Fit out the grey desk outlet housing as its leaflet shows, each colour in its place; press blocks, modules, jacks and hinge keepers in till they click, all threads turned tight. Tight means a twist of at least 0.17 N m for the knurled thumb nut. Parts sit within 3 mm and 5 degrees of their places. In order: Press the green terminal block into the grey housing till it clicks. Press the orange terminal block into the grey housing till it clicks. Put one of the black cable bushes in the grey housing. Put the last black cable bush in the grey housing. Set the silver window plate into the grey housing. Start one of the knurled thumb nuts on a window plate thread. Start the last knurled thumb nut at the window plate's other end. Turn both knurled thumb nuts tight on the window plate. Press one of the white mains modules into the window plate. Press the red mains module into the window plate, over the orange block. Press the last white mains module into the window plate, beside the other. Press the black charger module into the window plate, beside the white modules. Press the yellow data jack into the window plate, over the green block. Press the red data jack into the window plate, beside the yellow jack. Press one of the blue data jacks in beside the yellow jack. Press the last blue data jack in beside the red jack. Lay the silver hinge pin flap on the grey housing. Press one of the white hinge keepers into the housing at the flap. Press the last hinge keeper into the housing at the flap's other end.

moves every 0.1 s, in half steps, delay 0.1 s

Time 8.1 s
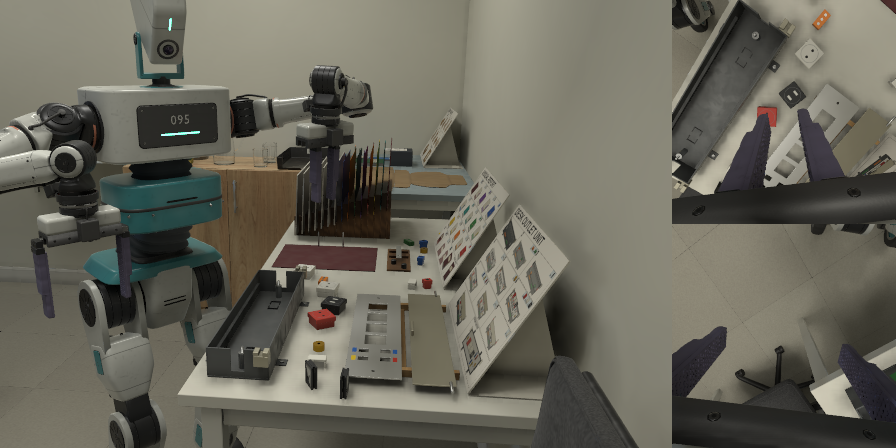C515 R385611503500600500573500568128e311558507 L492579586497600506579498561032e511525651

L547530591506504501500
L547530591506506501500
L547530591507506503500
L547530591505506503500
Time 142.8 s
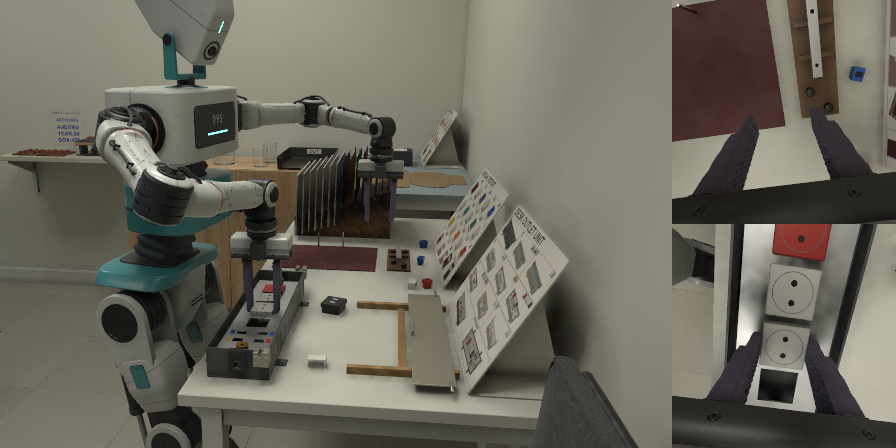C515 R458637559500600500599500490049e425556492 L531613669500600500599500489060e479539723

R498492499500500500511
hold
hold
hold
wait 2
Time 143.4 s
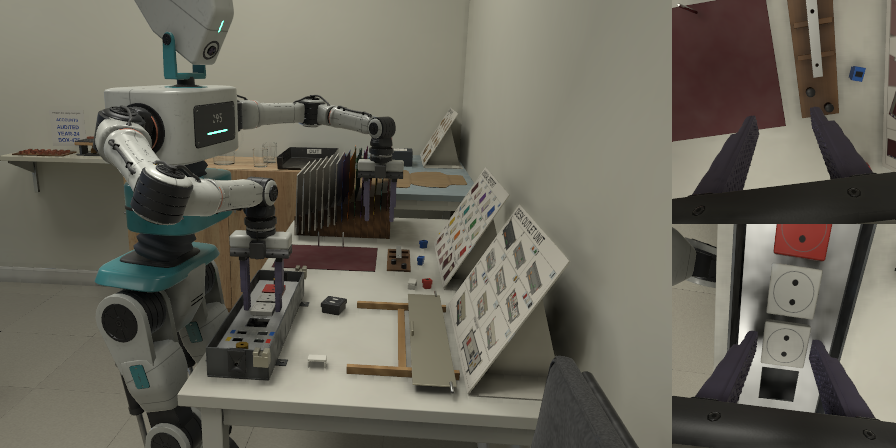C515 R458636558500600500599500490060e425556492 L531613669500600500599500489060e479539723

hold
hold
R502476501
R511450505500502500500
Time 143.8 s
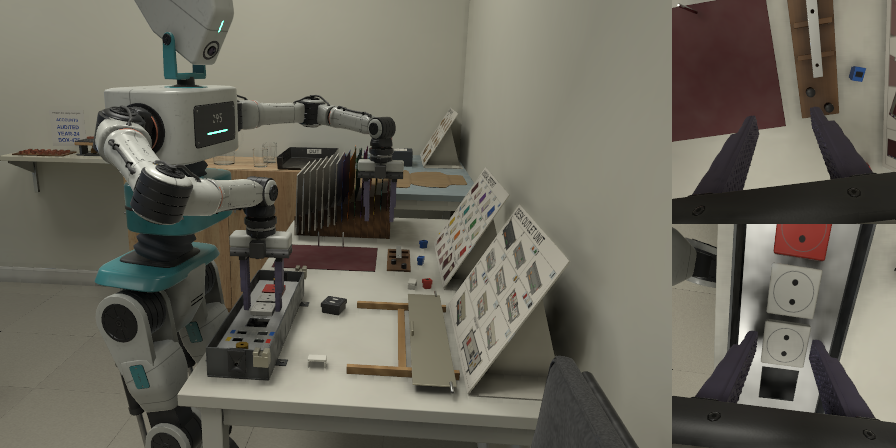C515 R458634559500600500599500490060e425555491 L531613669500600500599500489060e479539723

R540446523500508500500
R569456542500514500503
R588474553499518502500
R593492556500520500500
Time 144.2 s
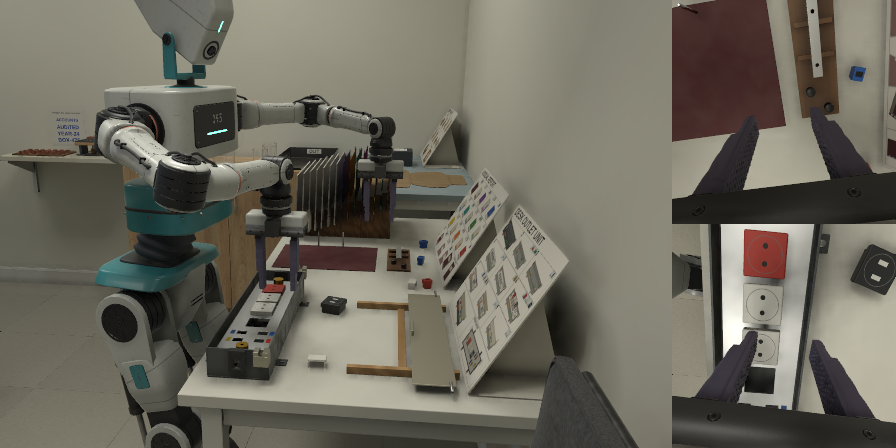C515 R469625565500600500598500482060e433552496 L531613669500600500599500489060e479539723

R594502558500520500500
R595506557501520498500
R586524552499518497500
R572542544499516497500
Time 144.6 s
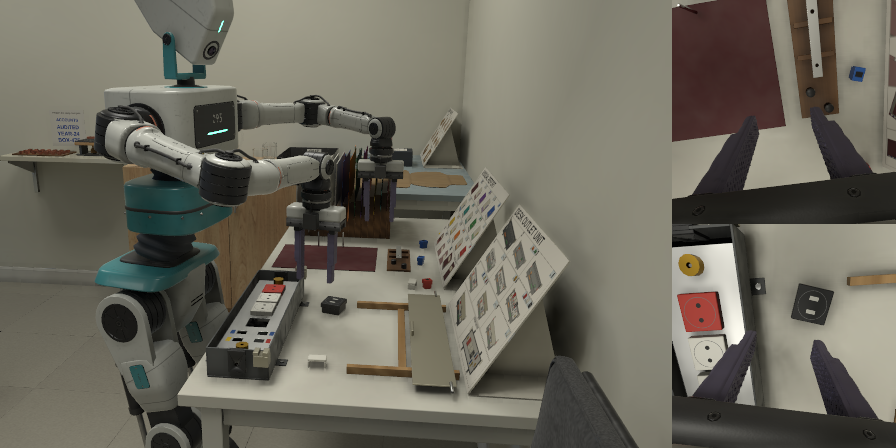C515 R489625577499600500594501467063e448553512 L531613669500600500599500489060e479539723

R547550527
R523550511502504496500
R508532502
hold
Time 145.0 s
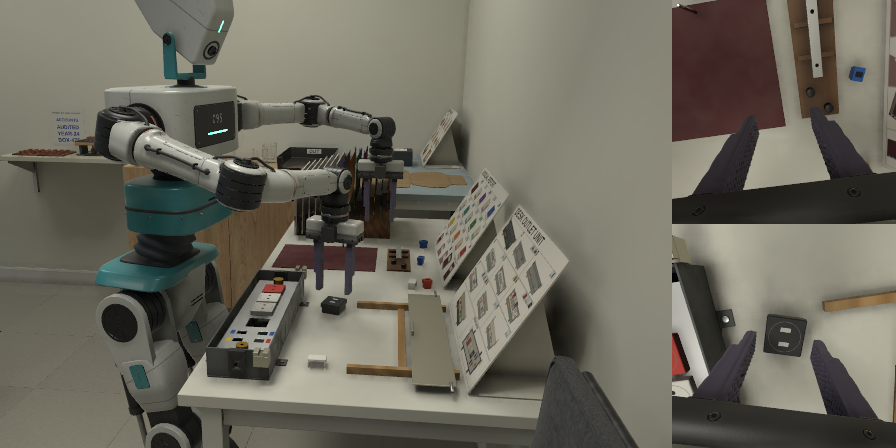C515 R498635583499600500592501461063e453558523 L531613669500600500599500489060e479539723

hold
hold
R500518500
R501534503500498500500
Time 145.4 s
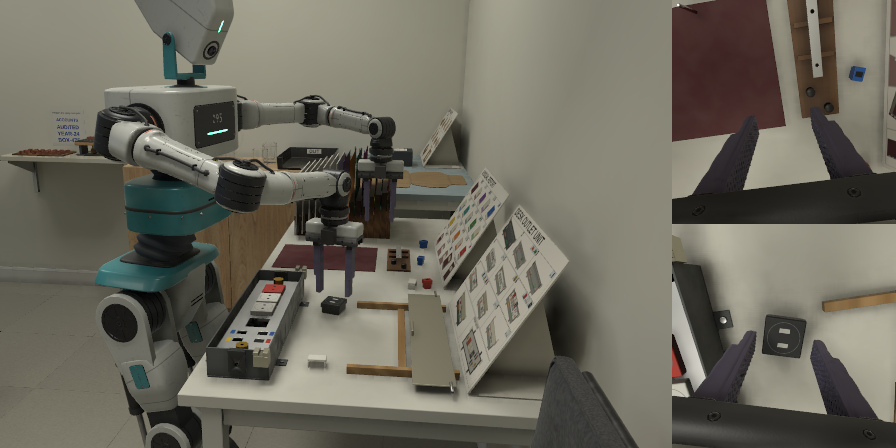C515 R498636583500600500592500461063e453558522 L531613669500600500599500489060e479539723

R499534502
R500524500
R500514500
R500508500
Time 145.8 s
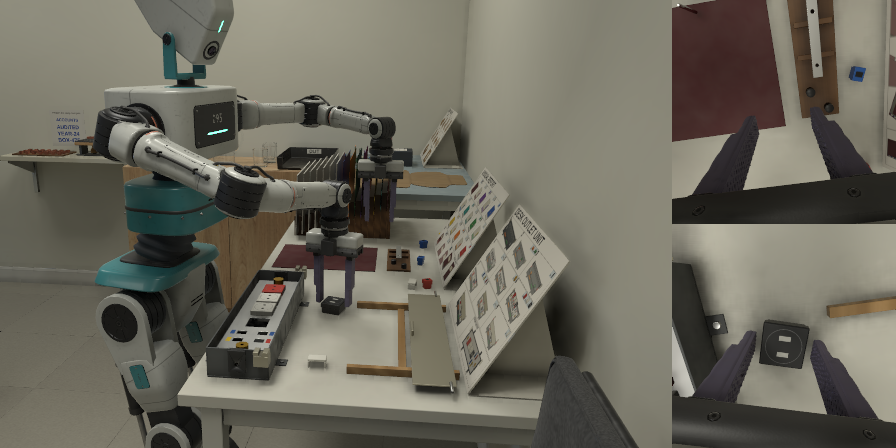C515 R498642583500600500593500462063e453562524 L531613669500600500599500489060e479539723

hold
hold
R500500500500500500460
R500500500500500500460
R500500500500500500460
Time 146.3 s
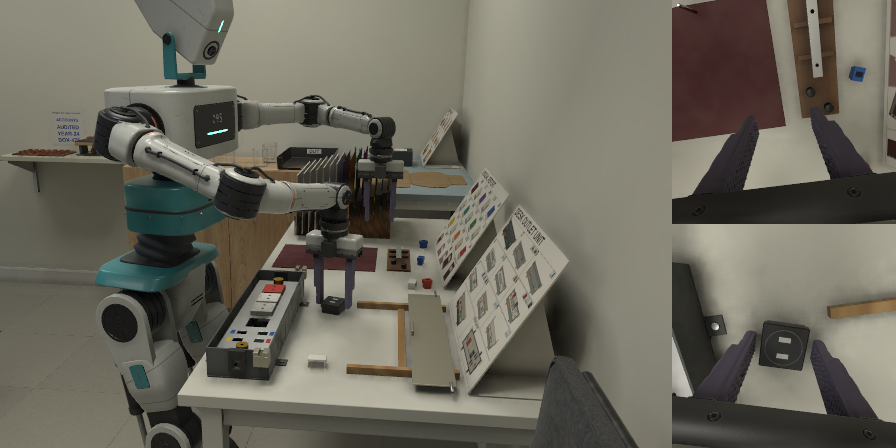C515 R498643583500600500593500462063e453562524 L531613669500600500599500489060e479539723

R500500500500500500460
R500500500500500500490
R500500500500500500490
R500500500500500500490
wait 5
R500464500
R498426499
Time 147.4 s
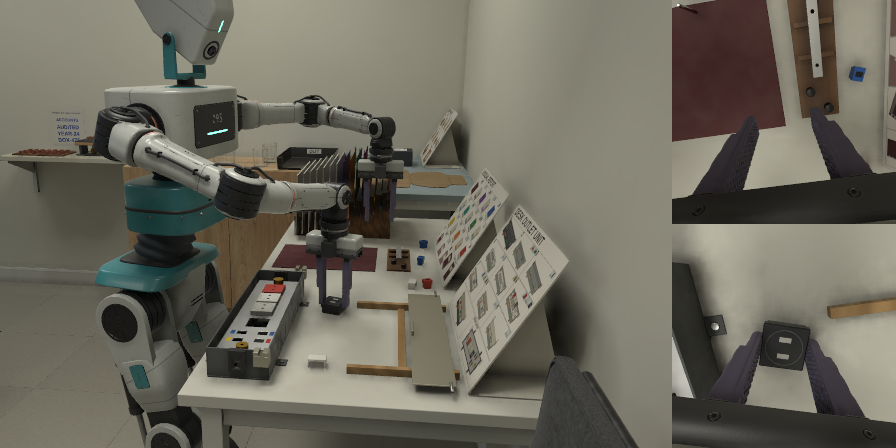C515 R498642583500600500593500462049e453562524 L531613669500600500599500489060e479539723

R492408494
R480410482497496501500
R461430461497492501500
R441456443497488501500
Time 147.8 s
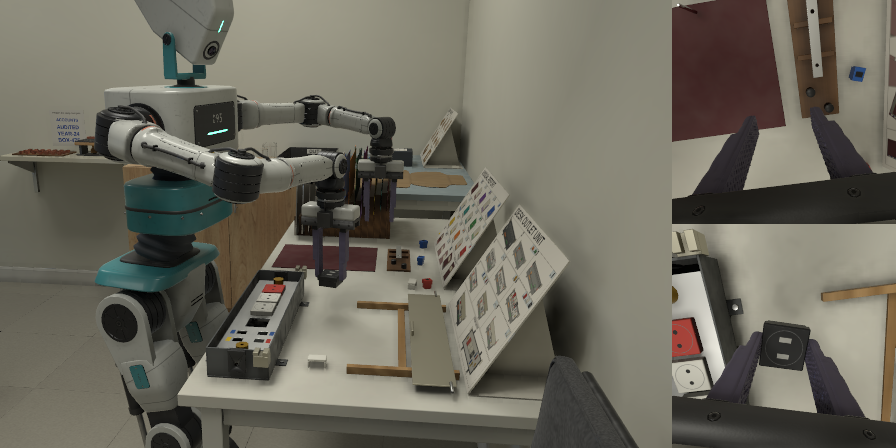C515 R495623580501600500593499464049e453553519 L531613669500600499599500489060e479539723

R428480432497486501500
R424494428496486500500
R424500428496484500500
R423502430497484501500e426486431
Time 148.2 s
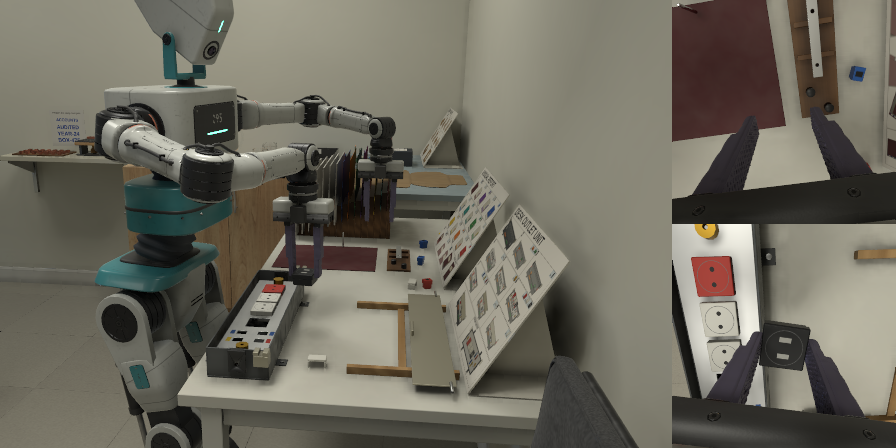C515 R477619563503600497597496476049e438549500 L531613669500600499599500489060e479539723

R423506430497486501500
R425512431497486501500
R435530438497486501500
R446546450497490501500
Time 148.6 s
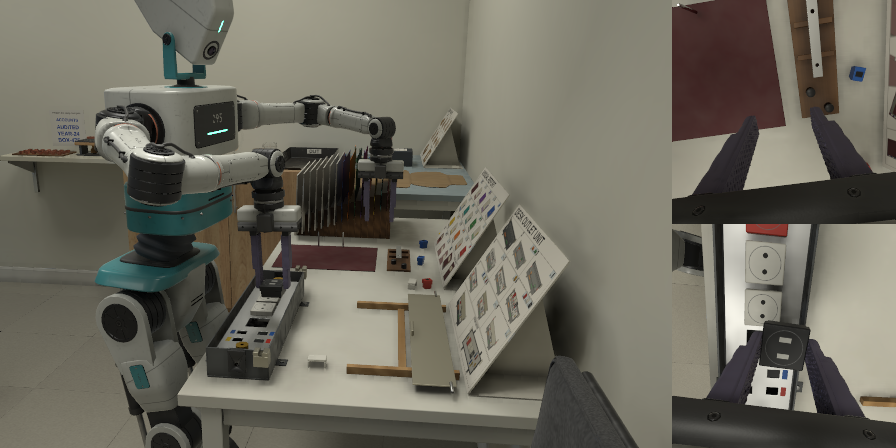C515 R461622548504600496599495487049e419548487 L531613669500600499599500489060e479539723

R468550469497494501500
R486544487
R495526496
hold
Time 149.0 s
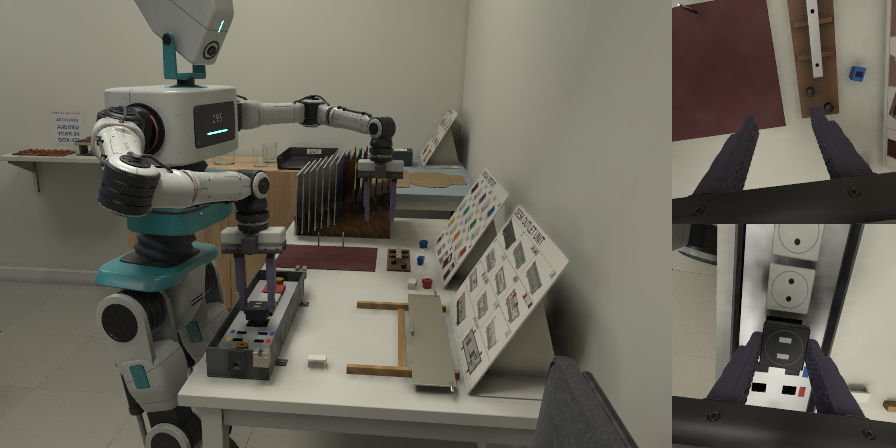C515 R457631544504600495599496489049e414551485 L531613669500600499599500489060e479539723

R500500500
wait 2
R502504501
R503510499
R501512498500498500500
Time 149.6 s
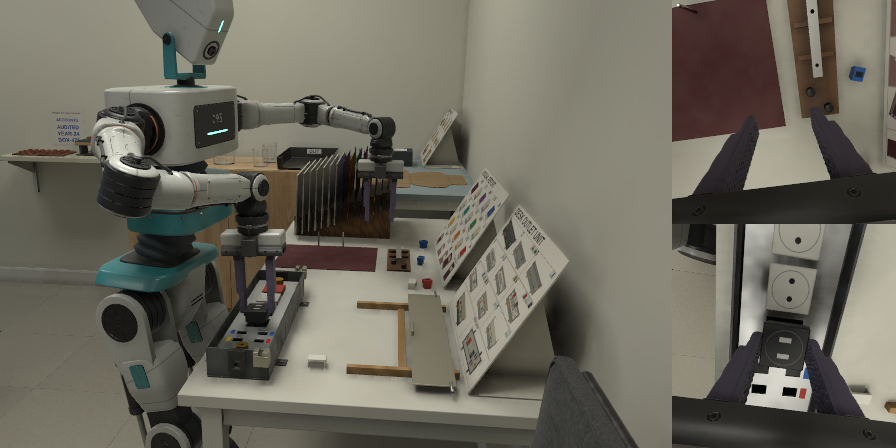C515 R457631544504600495599496489049e414551485 L531613669500600500599500489060e479539723

R499510502
R495506506
R491504509
R495504506503500504500
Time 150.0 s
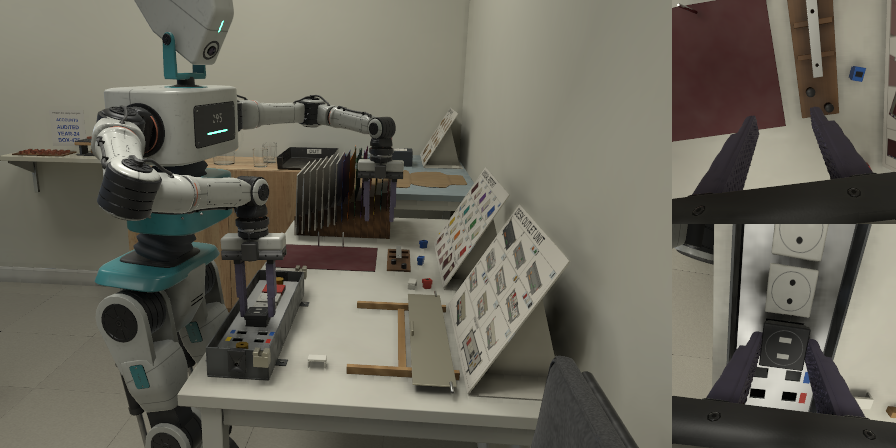C515 R457633544504600495599495490049e414552485 L531613669500600500599500489060e479539723

R497506505508500506500
R499508502508500506500
R503506499506500505500
hold
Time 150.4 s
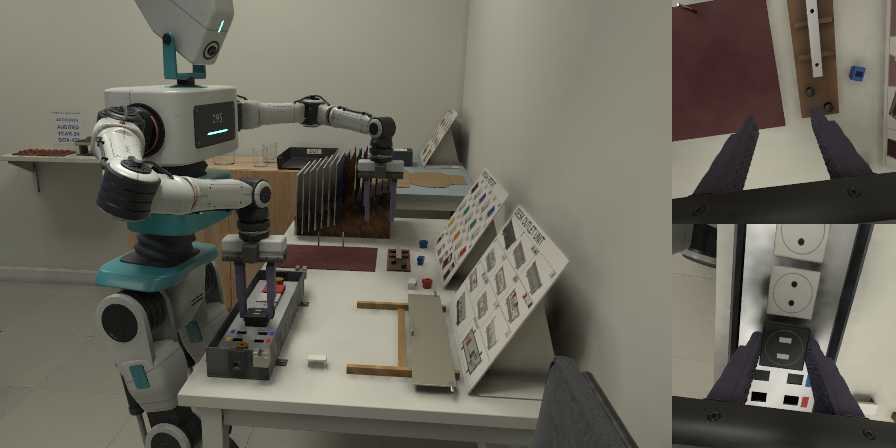C515 R456634544501600498599499490049e414553485 L531613669500600500599500489060e479539723

hold
hold
R500514500
R500528500
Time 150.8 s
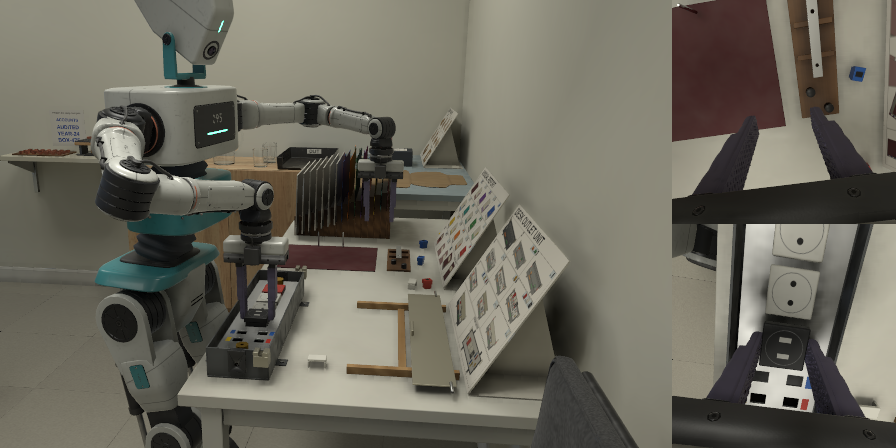C515 R457635544500600499599500490049e413553485 L531613669500600500599500489060e479539723

R500528500
R500528500
R500528500
hold
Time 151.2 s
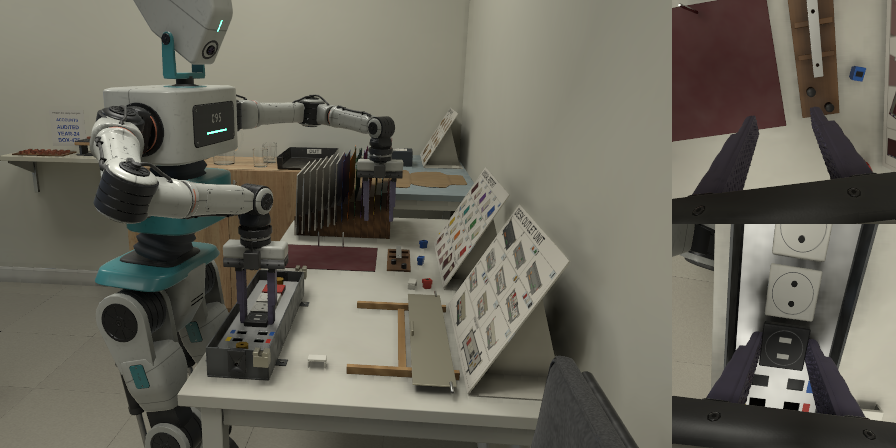C515 R457637544500600500599500490049e413554485 L530613669500600499599500489060e479539723

hold
hold
R502512501
R502496501
R502494501
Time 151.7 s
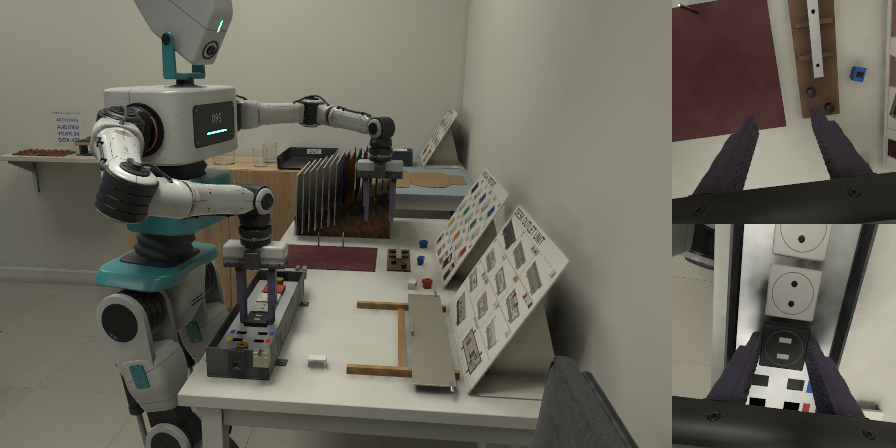C515 R457637544500600499599500490049e413554485 L531613669500600500599500489060e479539723

hold
hold
hold
R502494501500500500511
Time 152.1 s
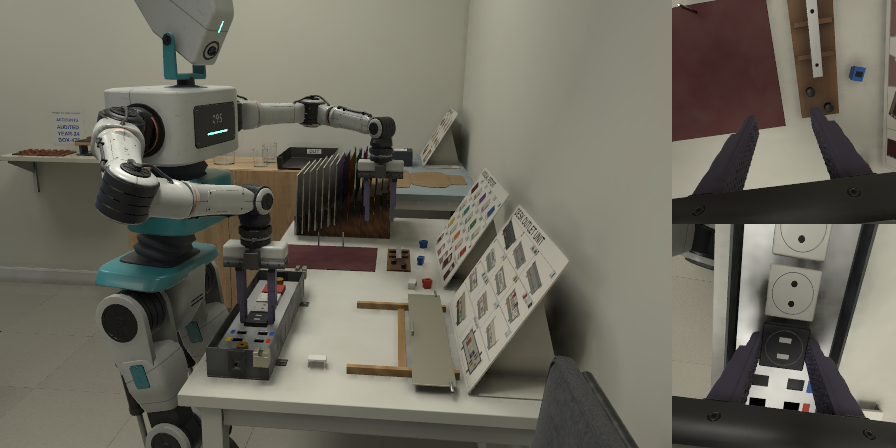C515 R457637544500600500599500490049e413554485 L531613669500600500599500489060e479539723

hold
hold
hold
hold
hold
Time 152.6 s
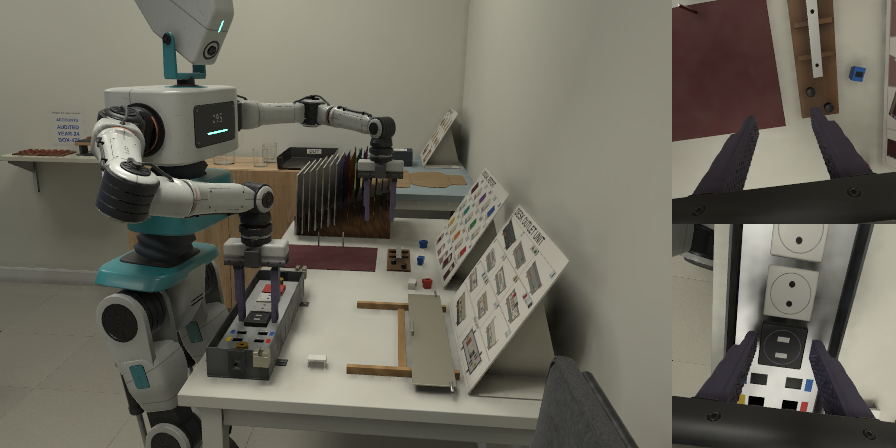C515 R457636544500600500599500490060e413554485 L531613669500600500599500489060e479539723

hold
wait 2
R498474499 L473488500
R497448492500504500500e491470491 L446476501
R486438464499516502500 L430470502
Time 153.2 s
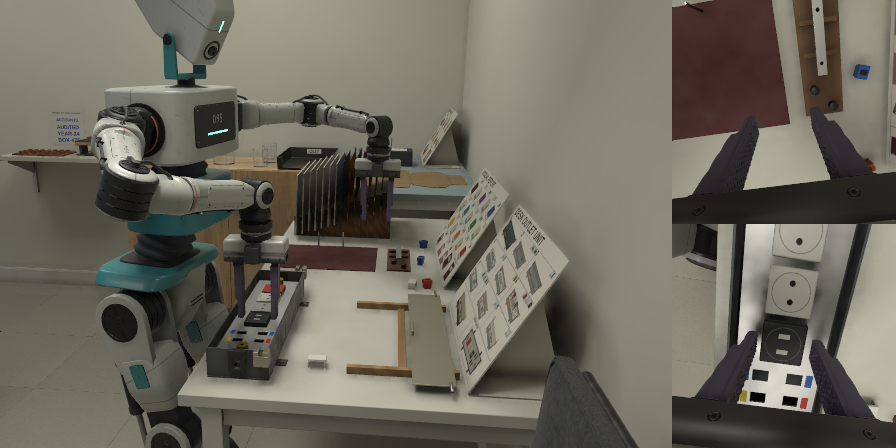C515 R457631544500600500599500489060e412551484 L525610669500600500599500489060e476538726

R474442434501528503470 L424468501
R467456411502536505500 L427470500
R463470402500540504500 L436472500
R462478400500542504500 L451478501
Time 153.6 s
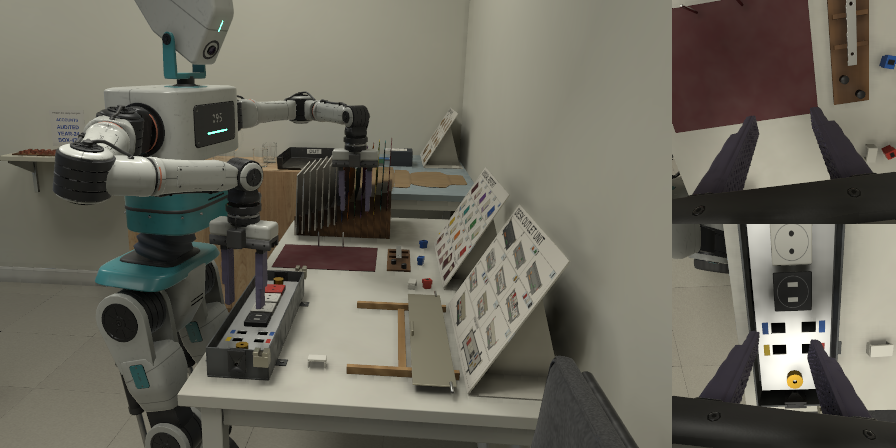C515 R451621529498600501595502467045e399545480 L511605669501600500599499489060e470537732

R462480400499544506500 L464484501
R463482398497544505500 L480492499
R464482399497542505500
R464482399497542505500
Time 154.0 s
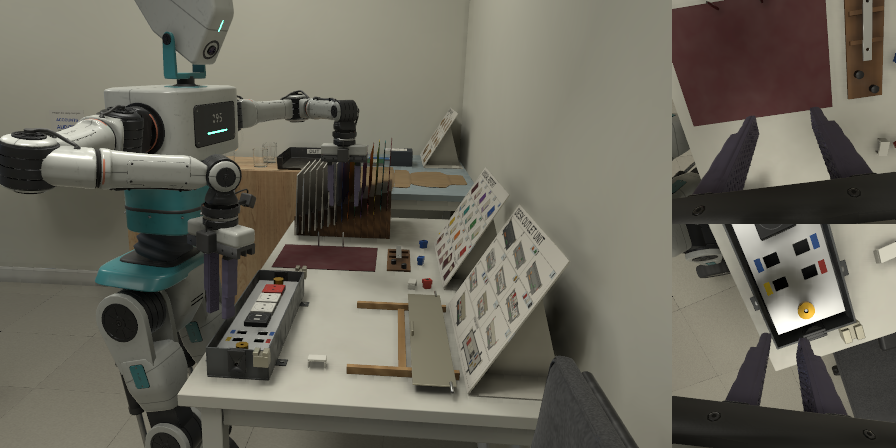C515 R442616503495600502576505435030e374540480 L505602669500600500599499489060e467537734

R462480400497542505500
R462480400497542507500
R463480398495542506500
R464482399495544506500
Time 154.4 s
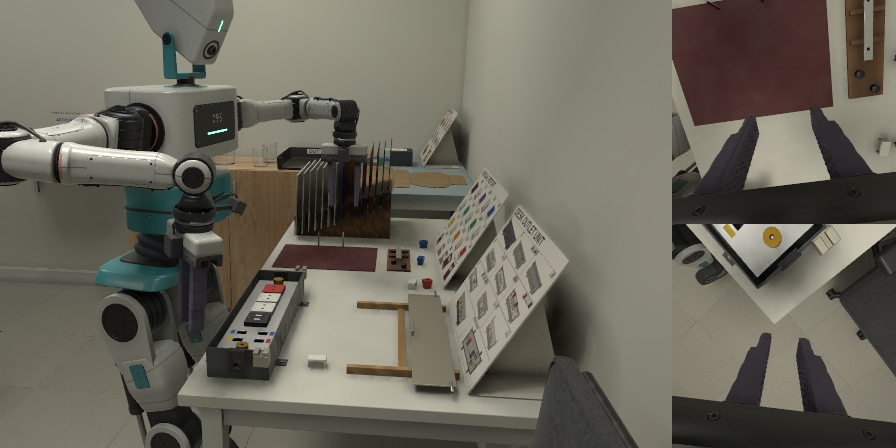C515 R435612484491600502554507416030e366538481 L505602669500600500599500489060e467537734

R462482400495544506500
R462480400495542506500
R463480398495542506500
R464480399493542505500
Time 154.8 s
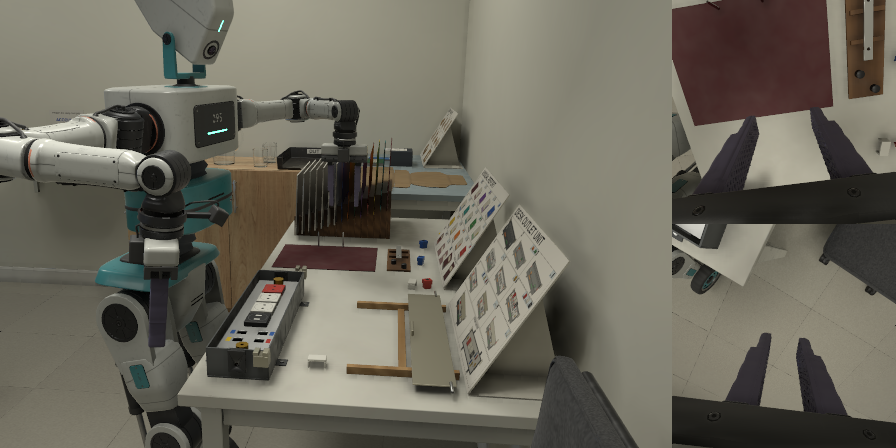C515 R426608462488599503523506403030e363537482 L505602669500600499599500489060e467537734

R463480400493542505500
R464480403493540505500
R468484409493536505500
R476486426493530505500
